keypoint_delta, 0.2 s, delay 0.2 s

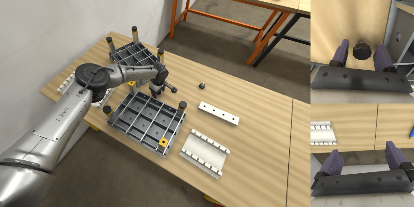R 539 396 53, 0 100 0, 92 0 -39, 94. L 17 670 464, 0 100 0, -70 0 -71, 56. Base. Head 23 60. Camera 706, 0 87 50, 100 0 0

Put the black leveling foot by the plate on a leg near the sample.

R500500500 L500501500528500528472500472 B500500500
